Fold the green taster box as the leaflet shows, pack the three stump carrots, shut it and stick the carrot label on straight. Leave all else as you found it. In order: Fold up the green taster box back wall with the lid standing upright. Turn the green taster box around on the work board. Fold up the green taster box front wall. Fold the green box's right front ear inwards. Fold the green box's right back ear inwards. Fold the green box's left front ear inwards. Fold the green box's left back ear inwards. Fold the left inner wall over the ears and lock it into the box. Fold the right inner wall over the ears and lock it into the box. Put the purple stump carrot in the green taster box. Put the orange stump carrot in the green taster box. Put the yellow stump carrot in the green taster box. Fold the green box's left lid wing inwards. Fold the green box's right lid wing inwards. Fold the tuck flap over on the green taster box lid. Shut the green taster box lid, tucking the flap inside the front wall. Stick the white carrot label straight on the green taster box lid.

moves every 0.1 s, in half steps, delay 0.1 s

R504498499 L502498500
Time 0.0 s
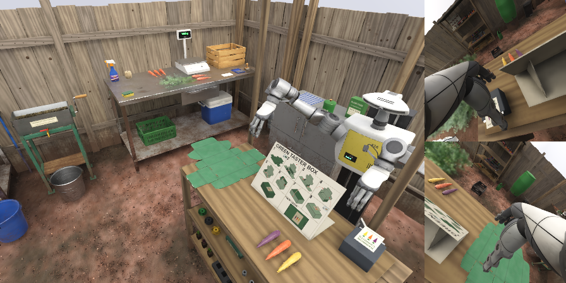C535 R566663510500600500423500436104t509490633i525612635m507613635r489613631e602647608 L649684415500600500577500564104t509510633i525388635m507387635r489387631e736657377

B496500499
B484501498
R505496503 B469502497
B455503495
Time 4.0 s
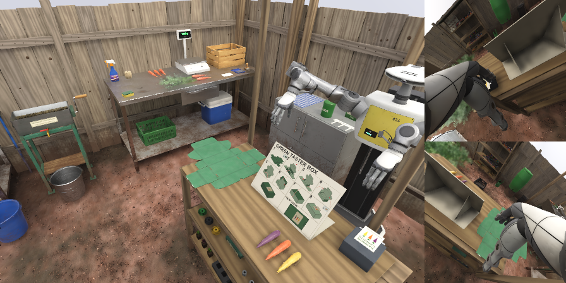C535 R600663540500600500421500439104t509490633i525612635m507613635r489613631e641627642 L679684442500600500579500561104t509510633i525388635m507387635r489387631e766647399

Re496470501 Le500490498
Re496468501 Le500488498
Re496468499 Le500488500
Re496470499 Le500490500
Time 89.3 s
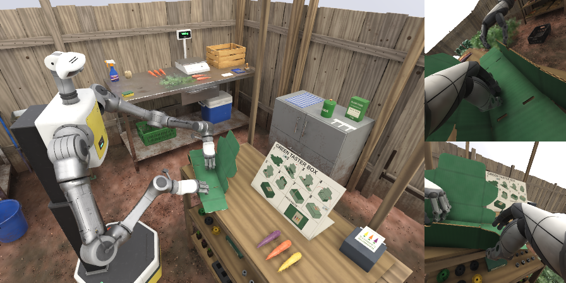C535 R483725464537582544593465487058t513514634i525588635m506588635r488588631e393708373 L493732519502599490482511598013t516464634i524435635m507435635r488434631e410687582

R504510479516506511500
hold
hold
hold
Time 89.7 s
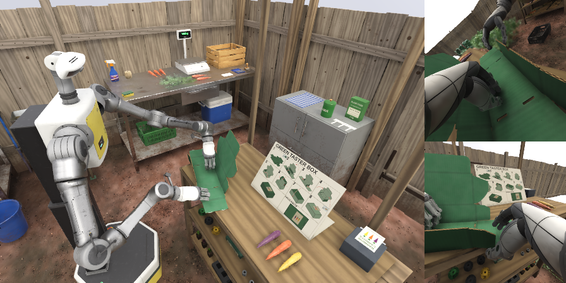C535 R483727460532578554595475480058t513514634i525588635m506588635r488588631e389707370 L493732519502599490482511598012t516464635i524435635m507435635r488434631e410687582

Lt499507501
hold
R500502502
hold
R500502502
hold
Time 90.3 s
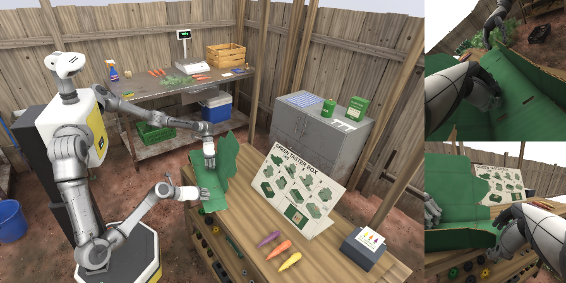C535 R483727460532578553595475480058t513514634i525588635m506588635r488588631e389707370 L493732519502599490482511598013t516464634i524435635m507435635r488434631e410687582

hold
R520502500500502502500
R541504501498504502500
R552500505498508502500
R551498511496512501500e541506535
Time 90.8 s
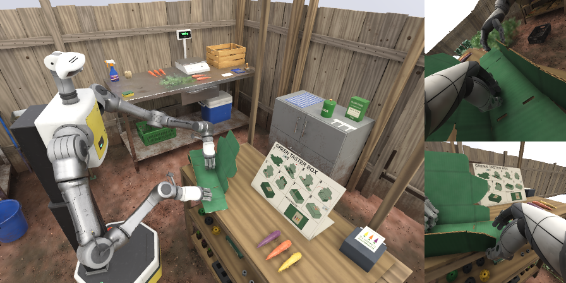C535 R488728460532579553595476478058t513514634i525588635m506588635r488588631e392707372 L493732519502599490482511598013t516464634i524435635m507435635r488434631e410687582

R545496522496516501500e542514549 Lt499506502
R538496531494520501500e538520564
R527494544494522501500e533526577
R516492552494522501500t501503499e528524582
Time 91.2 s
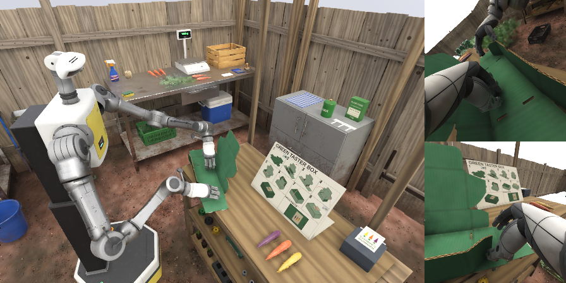C535 R497727464537580547592476469060t512512634i525588635m506588635r488588631e401710381 L493732519502599490482511598013t516464634i524435635m507435635r488434631e410687582

R500492553496520501500e519524582
R485494552496520503500t500503499e508524578
R476496543496518503500t500501500
R472500536496514503500
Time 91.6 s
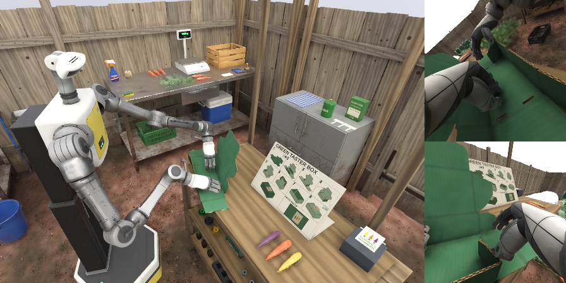C535 R498726474542582538587476456056t513516633i525588635m506588635r488588631e405715398 L493732519502599490482511598012t516464634i524435635m507435635r488434631e410687582

R474504525496512501500
R477504517498510500500t500499500
R480504512498508500500t500498500
R485502509498506500500
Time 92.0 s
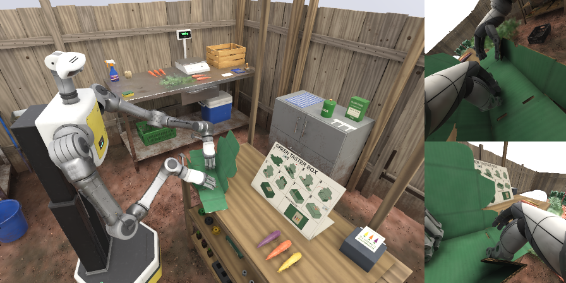C535 R493726479544583533583476449055t513516634i525588635m506588635r488588631e403718407 L493732519502599489482511598012t516463634i524435635m507435635r488434631e410687582

R509498492500496500500t499497501
R535494471504484497500e519482450
R540492452506478497500e517474419 Lt499508502
R529492440506476497500t500499500e507472409
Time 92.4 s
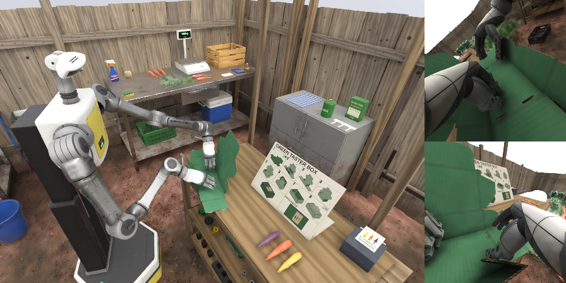C535 R495725478544583534584476451058t513514634i525588635m506588635r488588631e403717404 L493732519502599489482511598011t516463634i524435635m507435635r488434631e410687582

R510496435506474497500t500500499e490470402
R500500437506474499500e480468402
R518502456510474498500t500501500e495464421 Lt499508502
R544502475514472497500e520460441
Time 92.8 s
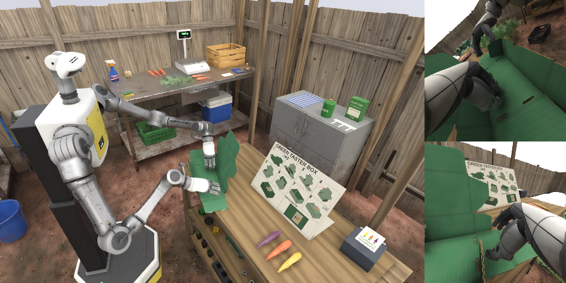C535 R498725466538581545591476467058t513513634i525588635m506588635r488588631e402711384 L493732519502599489482511598012t516463634i524435635m507435635r488434631e410687582

R559502487514472497500e534458455
R561502487514472497500e540456462
R563502488514472497500e545454469
R565502490514472497500e553452478
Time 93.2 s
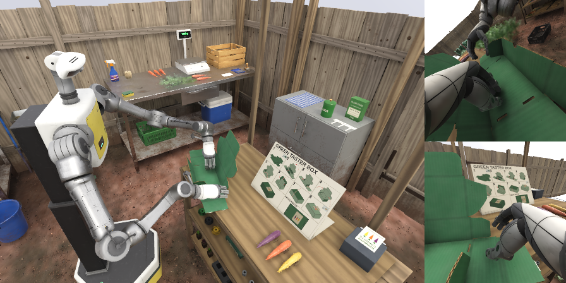C535 R508725462528575559596477484057t513514634i525588635m506588635r488588631e408702374 L493732519502599490482511598012t516464634i524435635m507435635r488434631e410687582

R575506498512480498500e562460503
R581512511506490499500e566472526
R583516521502496498500e566482547
R578516524
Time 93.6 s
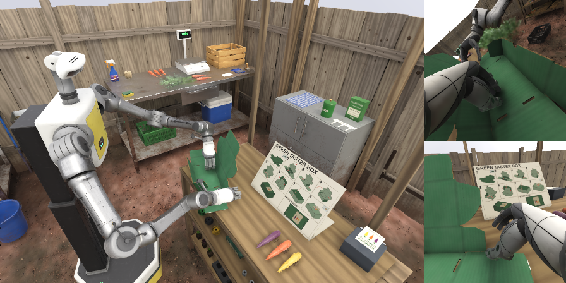C535 R522726462519570569597477497057t513514634i525588635m506588635r488588631e420694373 L493732519502599490482511598013t516464634i524435635m507435635r488434631e410687582

R548510517
R518504509
hold
hold
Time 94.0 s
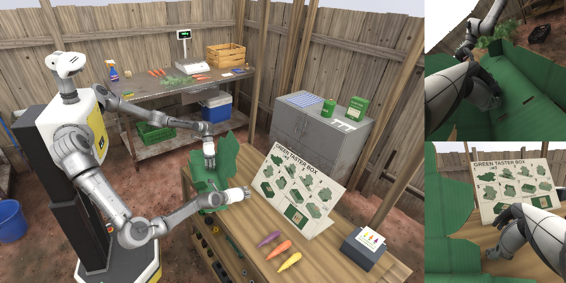C535 R533728465519570569597476497057t513514634i525588635m506588635r488588631e428692380 L493732519502599490482511598013t516464634i524435635m507435635r488434631e410687582

hold
Re494516513
Re484530523
Re478540533
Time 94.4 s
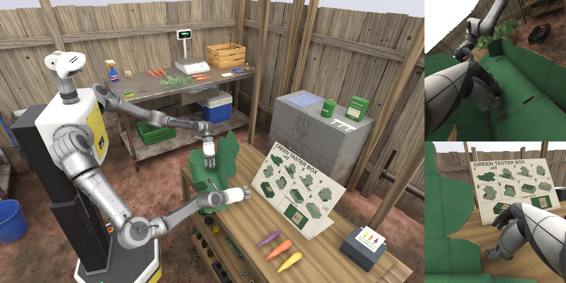C535 R533729465520570569597476497057t513514634i525588635m506588635r488588631e427693381 L493732519502599490482511598013t516464634i524435635m507435635r488434631e410687582

Re477542539
R500500502e474544548
Re474544556
Re477542559 Lt499508501
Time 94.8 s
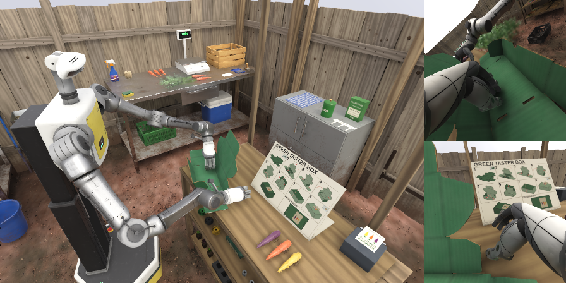C535 R533729465519570569597476497057t513514634i525588635m506588635r488588631e422702388 L493732519502599490482511598012t516464634i524435635m507435635r488434631e410687582

R500502500
hold
hold
hold
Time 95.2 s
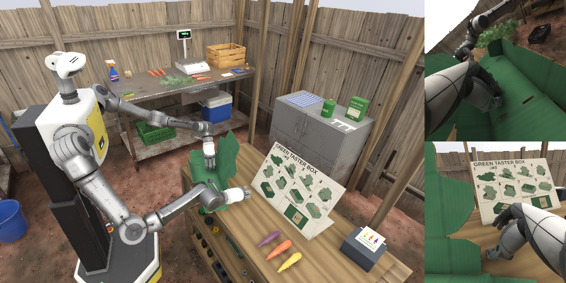C535 R533729465520570569597476497057t513514634i525588635m506588635r488588631e419707395 L493732519502599489482511598013t516464633i524435635m507435635r488434631e410687582

hold
R492502520 Lt499507502
R483504538500502500500
R471502530500506500500
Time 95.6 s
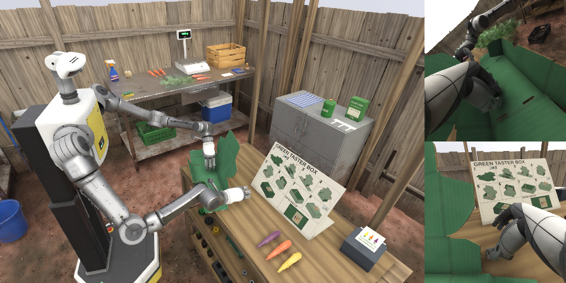C535 R533729467520570569597476497057t513514634i525588635m506588635r488588631e418708396 L493732519502599490482511598013t516464633i524435635m507435635r488434631e410687582

R463496511498508500500 Lt499506503
R457492496496516501500
R451490491494522501500
R450490495492528501500
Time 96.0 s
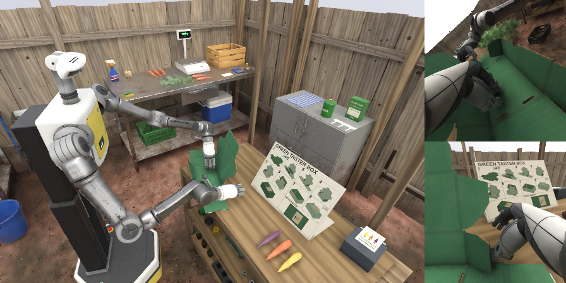C535 R526728470524571566597476491057t513515634i525588635m506588635r488588631e410714402 L493732519502599489482511598012t516463634i524435635m507435635r488434631e410687582

R450490503490532502500t500498499e436534573
R450490517489534504500e447526573
R454490527489536504500e460516571
R464490537491536504500t500498500e477510571 Lt498509501
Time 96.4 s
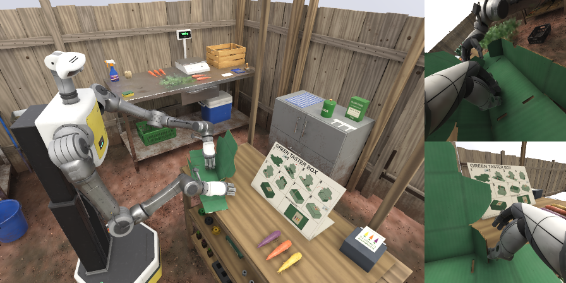C535 R515726469536575555593476472057t513515634i525588635m506588635r488588631e396721416 L493732519502599489482511598011t516462635i524435635m507435635r488434631e410687582

R476494545491536504500e495502570
R489496549491536506500e514494565
R499498547491534506500e529486558
R505500540493526505500t500499501e533484545 Lt498510502
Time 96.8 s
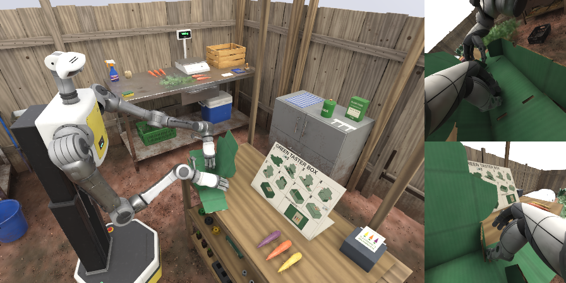C535 R510725477546580539583476450058t513514633i525588635m506588635r488588631e394722430 L493732519502599489482511598011t516463634i524435635m507435635r488434631e410687582

R510504531494520503500e533486533
R511506524496518503500e531486527
R509504517496514503500e530488517 Lt498510503
R501496494500496500500e518498468
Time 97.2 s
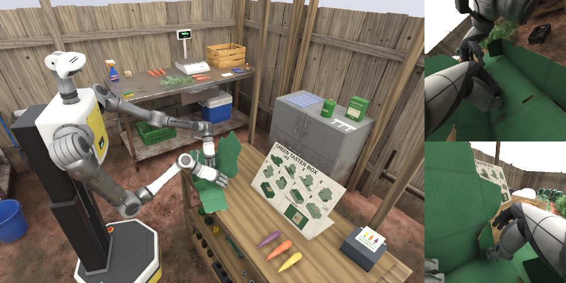C535 R512725483550583527574476437058t512513634i525588635m506588635r488588631e400719438 L493732519502599489482511598011t516463633i524435635m507435635r488434631e410687582

R492492469506478497500e506506413
R494490454509468494500e505504383 Lt498512503
R501494453509464494500t500501499e503500387
R514496455509464496500e500496411
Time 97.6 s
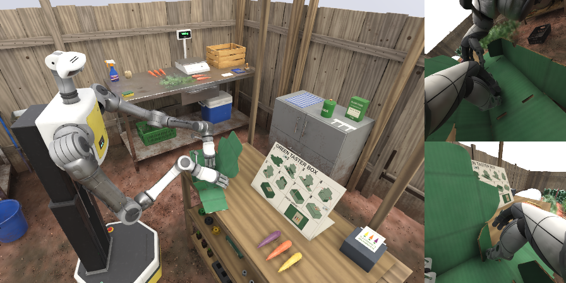C535 R511724480548581534580476445059t512513634i525588635m506588635r488588631e402719424 L493732519503599489482511598011t517462634i524435635m507435635r488434631e410687582

R523498459509464496500t500501500 Lt498512502
R532500464509466494500
R534502465509468496500
R522502476506480497500 Lt498513502
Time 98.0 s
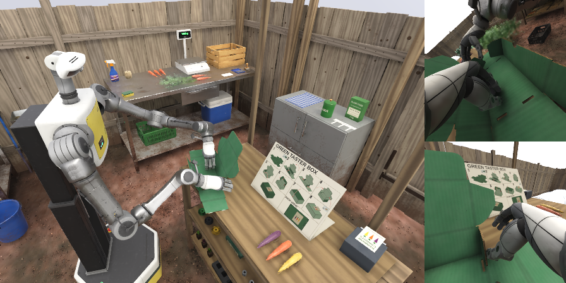C535 R515724472540577550591476465058t513514634i525588635m506588635r488588631e404717406 L493732519503599489482511598011t516462634i524435635m507435635r488434631e410687582

hold
hold
R500498502
hold
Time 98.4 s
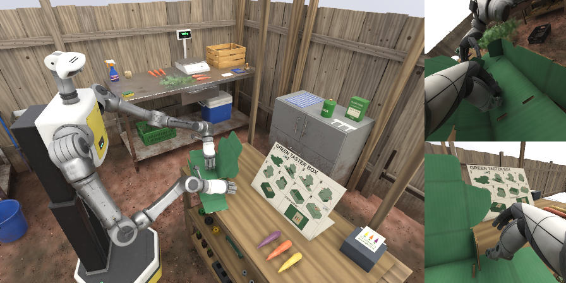C535 R518724469536575556593476473058t513514634i525588635m506588635r488588631e406715399 L493732518502599489482511598012t516463634i524435635m507435635r488434631e410687582

hold
hold
R500498500 Lt498512503
hold
hold
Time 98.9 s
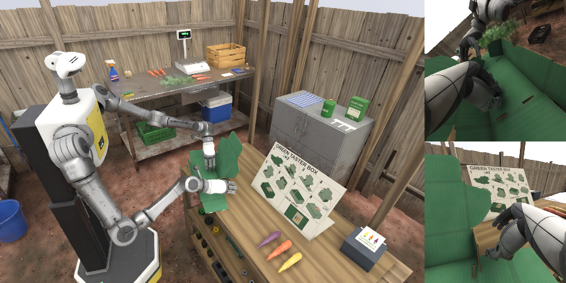C535 R518723469536575556593476473058t513514634i525588635m506588635r488588631e406715399 L493732518502599489482511598012t516463634i524435635m507435635r488434631e410687582

hold
R489462486t500501500i500498500m500499500r500498500 Lt498513503
R474424472500498502500t501505500i500495500m500495500r500495500
R458412471499492504500e515470436
R446426482495486507500i500495500m500495500r500495500e518466432
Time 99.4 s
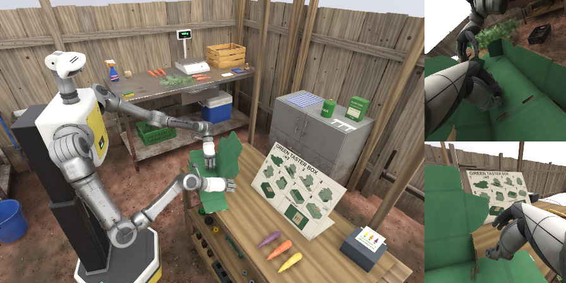C535 R515716466536575556593476473055t513515634i525586635m506587635r488587631e406713395 L493732519502599489482511598011t516462634i524435635m507435635r488434631e410687582

R435456500492478512500t501504500i500495500m500495500r500495500e515466438
R428482518491472516500t501504500e514466446 Lt498513502
R426496526489468518500t500504499i500498500m500499500 Lt498513502
R424500527489466518500t501517497i499491499m500496499 Lt498514502
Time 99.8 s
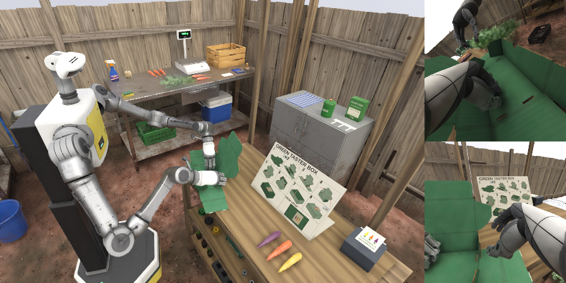C535 R501706465522580556597482487043t514521634i525579635m506580635r488580631e409707382 L493732518502599489482511598012t516463634i524435635m507435635r488434631e410687582

R424500527489466518500t500501500i500500501m501500500
R424500530489468518500t500510498i500494499m500496499
R430504548491472516500t499492502i501504501m500501501
R438508569492476512500t499495501i500503500
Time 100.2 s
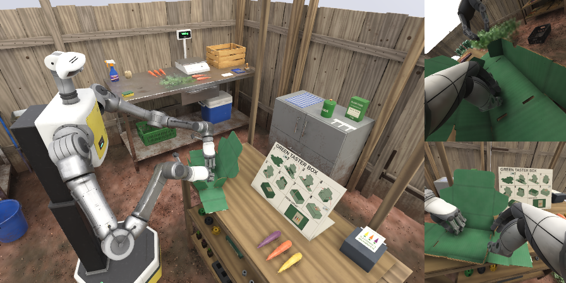C535 R484706471500585552599494511033t515528633i525576636m506578635r488580631e412700375 L493732518502599489482511598012t516463634i524435635m507435635r488434631e410687582

R453514588496486509500
R469516593499494504500
R484510564
hold
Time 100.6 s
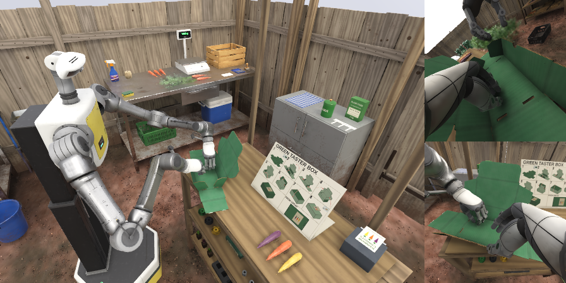C535 R474708487489587549598500522039t514524634i525579636m506579635r488580631e418703385 L493732518502599489482511598012t516463634i524435635m507435635r488434631e410687582

hold
hold
R500520500t500503500i500498500m500498500r500499500
R498540500t501504500i500495500m500495500r500495500e480508492
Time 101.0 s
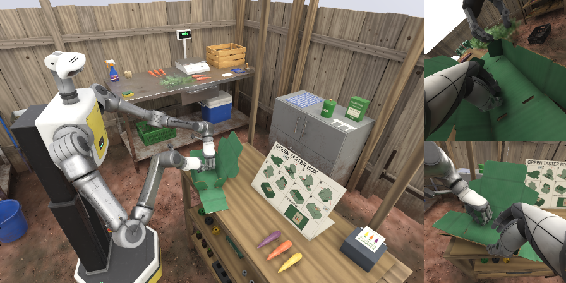C535 R473709490489587549598500522039t514523634i525579636m506579635r488580631e418704388 L493732518503599489482511598012t516464634i524435635m507435635r488434631e410687582

R498550498t501511498i500494499m500497499
R499550496t500501500i500499500m500499500r500499500
R498550498502498500500t500503500i500498500m500499500r500498500
R498544500t501512497i499492498m500495499r500496500
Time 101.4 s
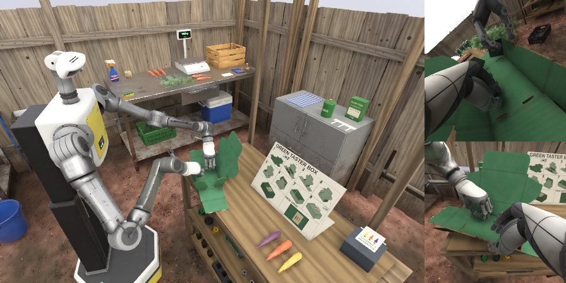C535 R473718489489587549598500522027t515531633i525574635m506575635r488575631e413706386 L493732518503599489482511598012t516464634i524435635m507435635r488434631e410687582

R502526500t500499500i500499500m500499500r500499500
R507508503t500500501i500498500m500497500r500497500
R509500502t499498502i501499501m500497501r500495500
R509498502t500501501r500495500
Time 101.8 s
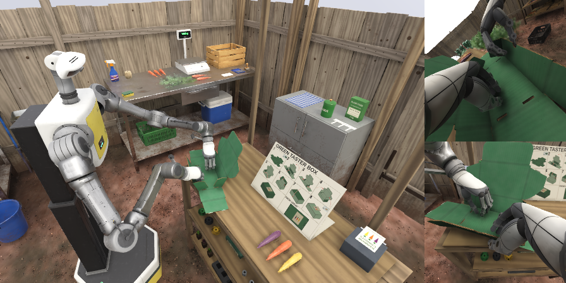C535 R473724489488586549597500523024t516532633i524571635m506573635r488574631e410708386 L493732518503599489482511598012t516464634i524435635m507435635r488434631e410687582

R509496502t501505500i500496500m500495500r500495500
R509496502t501505500i500496500m500495500r500495500
R509498502t501505500i500496500m500495500
R509498502t501505500i500496500m500495500r500495500 Lt498513503
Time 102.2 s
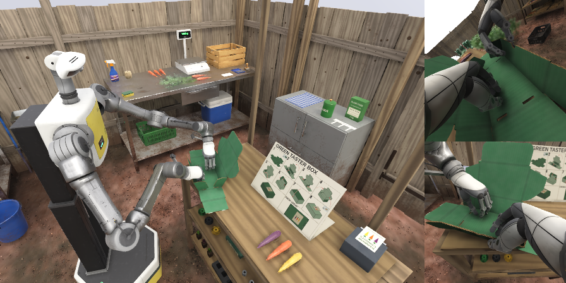C535 R475724490488586549597500523015t516535634i525567635m506567635r488567631e412707387 L493732518503599489482511598012t516464634i524435635m507435635r488434631e410687582

R509498504t500500499i500496500m500495500r500495500
R509498504t500499500i500496500m500495500r500495500
Ri500496500m500495500r500495500
Ri500495500m500495500r500495500
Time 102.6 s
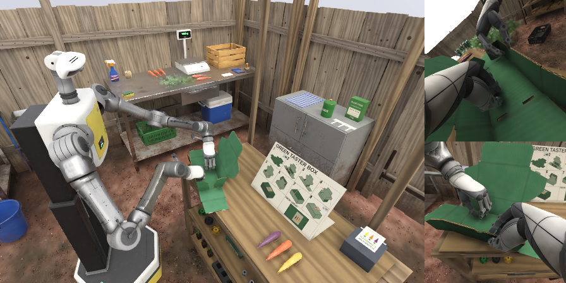C535 R477723490488586549597500523008t516537634i525562635m506561636r488561631e413707387 L493732518503599489482511598012t516463634i524435635m507435635r488434631e410687582

R500504500i500495500m500495500r500496500
R500508500i500495500
R500512500t502518494i498492496m500496497 Lt498513502
R500510502t504534486i497485492m500492495r500496500
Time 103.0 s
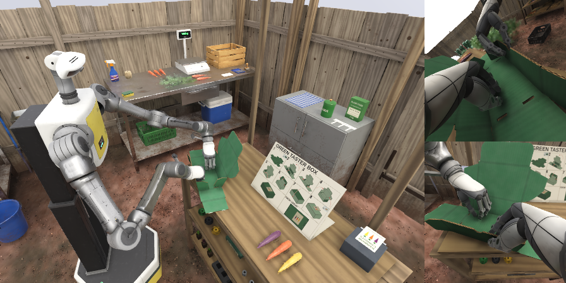C535 R477724490488586549597500523004t516536635i525556636m506555636r488556631e413707387 L493732518503599489482511598012t516463634i524435635m507435635r488434631e410687582

R500508502t506543478i496481489m499488493r500493497
Rt505540479r501491496
Rt505539479r501490495
R498506500t505538479r501491496
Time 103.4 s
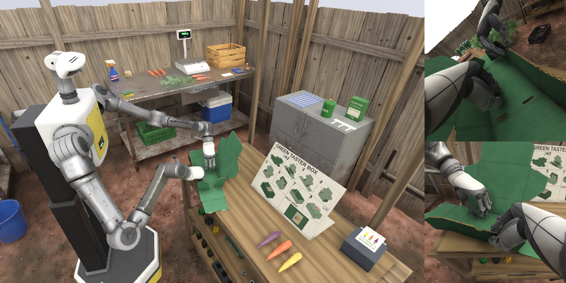C535 R477725490489586550597499523000t517541634i524554634m503555635r488556632e412707388 L493732518503599489482511598012t516463634i524435635m507435635r488434631e410687582

Rt504538479m503487493
R498506500498502500500t504538480 L496516501t497516502i500498500m500498500r500498500
Rt504538480 L498478502498498500500t497520501i500494500m500495500r500495500
Rt503538480 L501436504498492500500t496525501i500491500m500491500r500491500
